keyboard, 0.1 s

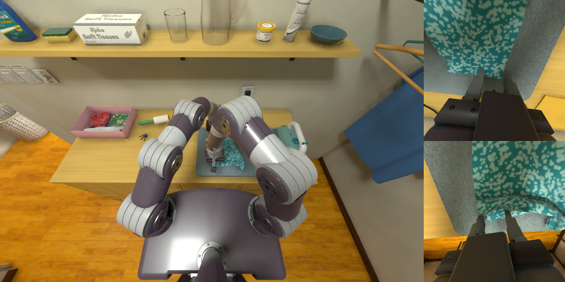R 16 740 323, 3 100 0, 99 -3 12, 46. L 19 739 514, 3 100 -1, -100 3 9, 46. Base. Head 0 57. Camera 1678, 0 84 54, 100 0 0

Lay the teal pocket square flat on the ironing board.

R> f2 L> f3 w1
